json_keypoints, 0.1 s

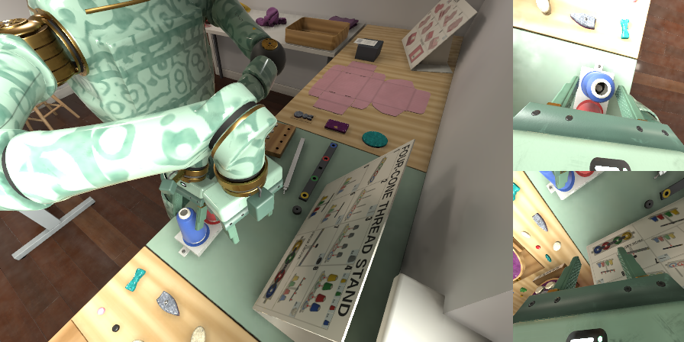R 530 -221 242, 0 1 -100, 26 97 1, 68. L 337 -239 105, 0 -45 -89, -100 0 0, 68. Base. Camera 668 -369 604, -41 52 -75, 83 56 -6
{"right": {"points": [529.7, -222.1, 361.7, 518.8, -263.7, 241.4, 541.3, -178.9, 242.0]}, "left": {"points": [337.9, -185.1, 212.7, 293.5, -239.1, 105.7, 381.2, -239.1, 105.3]}, "base": [0.0, 0.0, 0.000]}

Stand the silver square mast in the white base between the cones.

{"right": {"points": [529.7, -221.8, 361.9, 518.8, -263.5, 241.6, 541.3, -178.6, 242.2]}, "left": {"points": [339.1, -173.3, 243.4, 295.9, -220.2, 132.7, 383.6, -219.0, 132.7]}}
